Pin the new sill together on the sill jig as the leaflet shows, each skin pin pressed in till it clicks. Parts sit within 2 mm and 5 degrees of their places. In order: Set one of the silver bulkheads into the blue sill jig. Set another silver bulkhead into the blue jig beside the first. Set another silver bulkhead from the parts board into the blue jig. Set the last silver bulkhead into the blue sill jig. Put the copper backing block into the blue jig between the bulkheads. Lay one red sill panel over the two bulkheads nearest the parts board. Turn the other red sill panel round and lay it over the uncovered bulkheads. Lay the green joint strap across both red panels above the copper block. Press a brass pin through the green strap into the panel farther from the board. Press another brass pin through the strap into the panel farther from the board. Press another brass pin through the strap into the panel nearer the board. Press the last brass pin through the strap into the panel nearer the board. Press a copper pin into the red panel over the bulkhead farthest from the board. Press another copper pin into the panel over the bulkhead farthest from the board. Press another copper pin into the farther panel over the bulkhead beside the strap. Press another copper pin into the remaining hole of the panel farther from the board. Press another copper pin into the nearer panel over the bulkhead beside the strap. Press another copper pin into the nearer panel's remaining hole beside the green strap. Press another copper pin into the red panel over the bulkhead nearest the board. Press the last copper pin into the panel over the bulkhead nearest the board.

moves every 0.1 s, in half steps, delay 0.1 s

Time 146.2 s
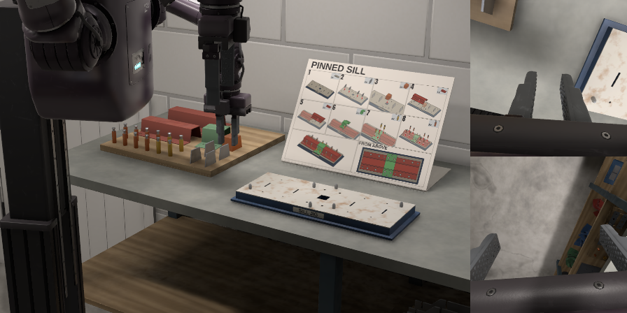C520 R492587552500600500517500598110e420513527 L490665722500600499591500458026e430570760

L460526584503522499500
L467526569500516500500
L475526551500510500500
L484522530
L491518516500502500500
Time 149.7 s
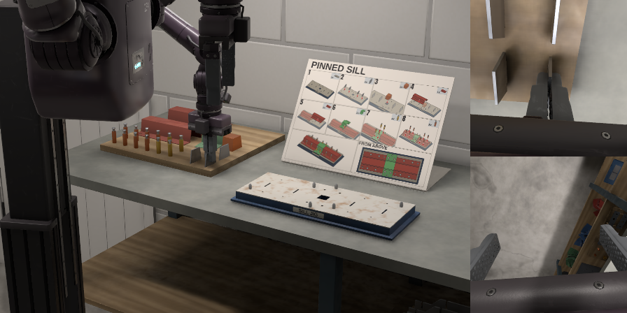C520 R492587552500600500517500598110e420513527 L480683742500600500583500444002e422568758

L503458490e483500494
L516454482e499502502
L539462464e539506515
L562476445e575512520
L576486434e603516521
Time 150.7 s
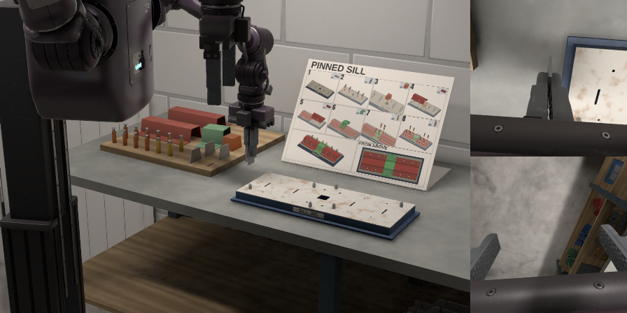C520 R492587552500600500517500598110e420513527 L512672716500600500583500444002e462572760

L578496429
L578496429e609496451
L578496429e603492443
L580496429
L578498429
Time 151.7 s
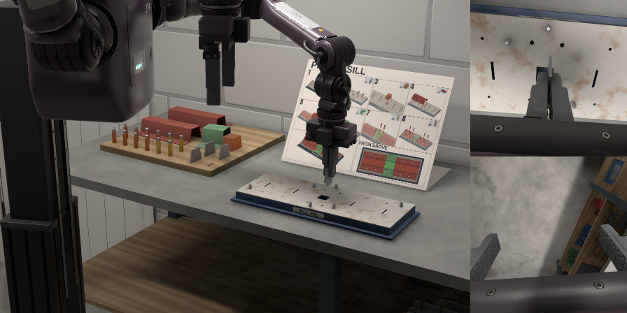C520 R492587552500600500517500598110e419513527 L557671677500600500584500445002e510572725

L580500429
L575502432
L568504440
L558508452
L540512467
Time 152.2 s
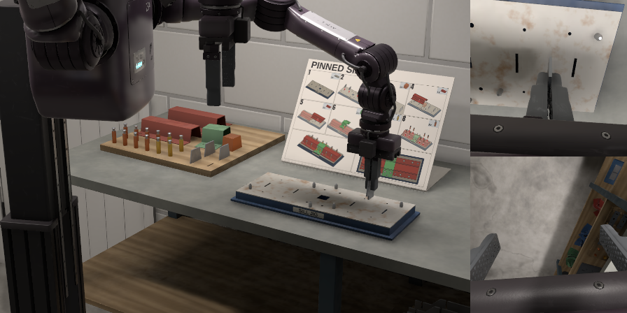C520 R492587552500600500517500598110e419513526 L578673659500600501583500445002e519575696

L526512479
L513512492
L503512499
L497506501
hold
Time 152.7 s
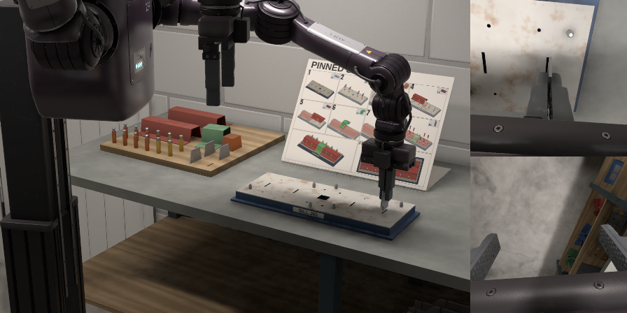C520 R492587552500600500517500598110e419513526 L582676656501600501583500445002e520579687

L497498503
hold
hold
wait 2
L494498504
L494498506
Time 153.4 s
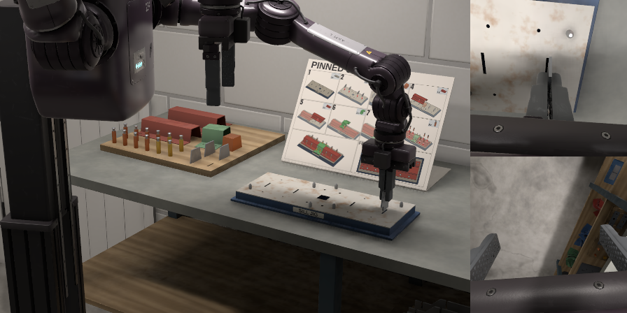C520 R492587552500600500517500598110e419513526 L582676656501600501584500445002e520579687

hold
hold
L495498503
L495502503
L497504503
L497508503
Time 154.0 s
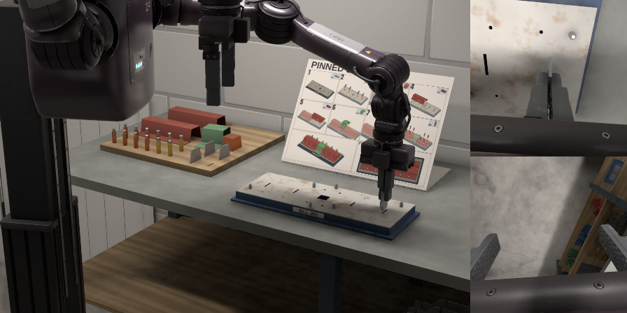C520 R492587552500600500517500598110e419513526 L582677656501600501584500445002e520579688

L497510503
L495510503
L495510503
L495512503
L497510503
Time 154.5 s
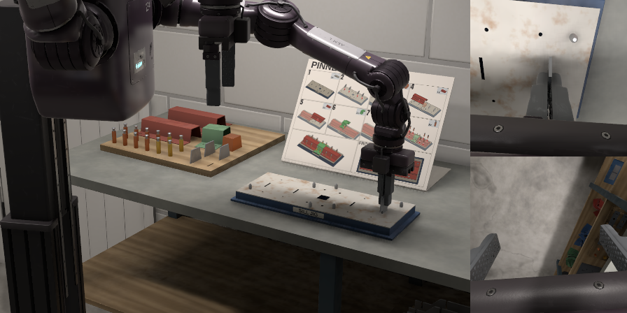C520 R492587552500600500517500598110e419513526 L582680656501600500584500445002e519581686

L495504503
hold
hold
L495500503500500500524
hold
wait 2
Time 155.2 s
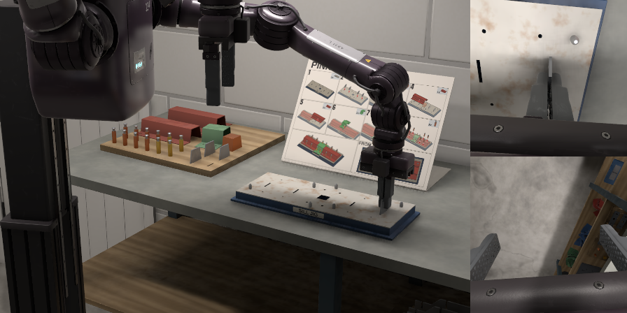C520 R492587552500600500517500598110e419513526 L582681657501600500584500445002e519582686

hold
hold
hold
hold
hold
hold
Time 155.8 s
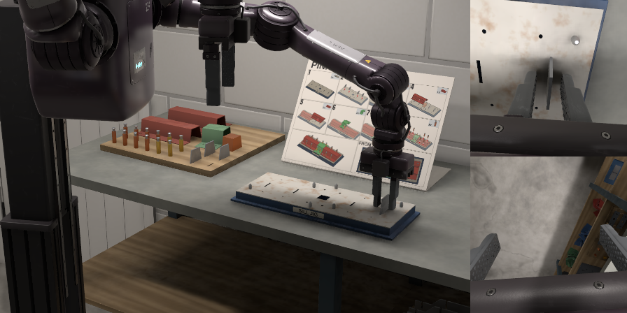C520 R492587552500600500517500598110e419513526 L582681657501600501584500445026e519582686

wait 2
L497474503
L494448504
L485434514
L472432529
L453442552
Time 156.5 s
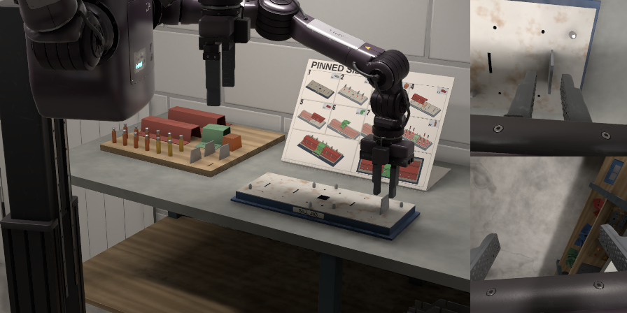C520 R492587552500600500517500598110e419513526 L580670658501600501584500445026e520574697

L434462573e478468611
L425480583
L422492584
L422500584
L423506582
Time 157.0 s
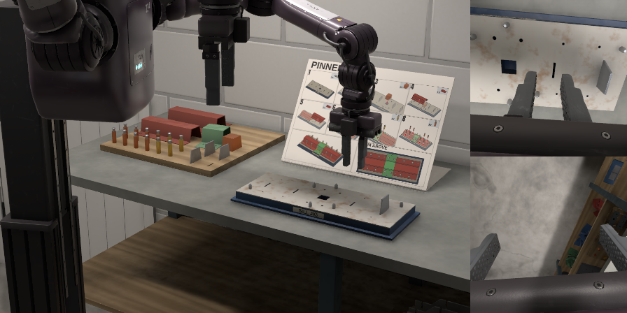C520 R492587552500600500518500598110e419513527 L562663678501600500584499445026e508569728

L423506582499502502500
L423504582
L422504584
L422504584
L423506582
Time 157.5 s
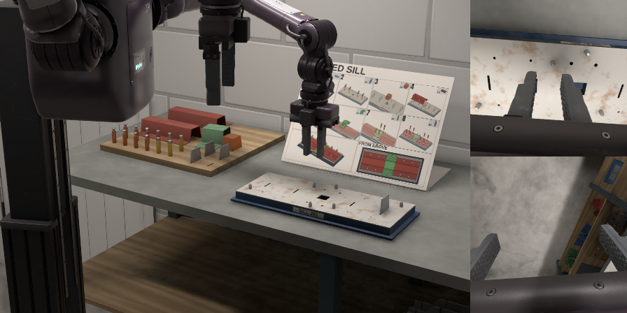C520 R492587552500600500517500598110e419513527 L540665701501600500583499444026e486570750

L423506582
L423504582
L423504582
L423504582
L423504582500502500500e392508515
